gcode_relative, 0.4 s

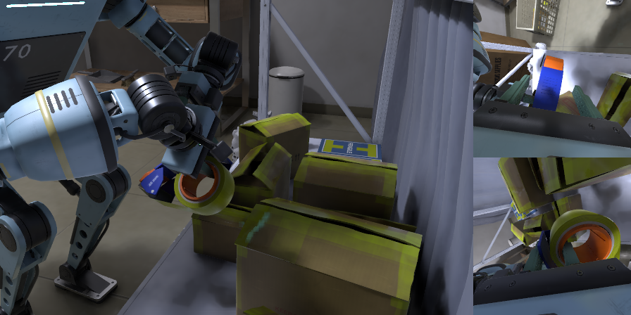R 559 29 597, 0 72 -70, -1 -70 -72, 33. L 469 53 622, 1 -71 -70, -1 70 -71, 85. Base. Camera 917 -535 899, -44 80 -40, 88 48 0

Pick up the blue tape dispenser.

T1 G91 G1 X0.0 Y0.0 Z0.0 A0.0 B0.0 C0.0 S0.0
T2 G91 G1 X-0.5 Y-14.6 Z-16.0
